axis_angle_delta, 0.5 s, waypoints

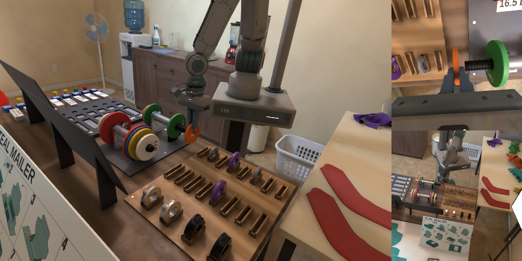R 341 -168 109, 0 1 -100, -45 -89 -1, 10. Base. Camera 1057 -20 471, -87 -16 -47, -22 97 7

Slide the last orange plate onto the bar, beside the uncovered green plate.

position: -0.9 -1.7 0.1; rotation: 0.50 -0.44 -0.75 0.1; gripper: 0.0
base: 0.0 0.0 0.0
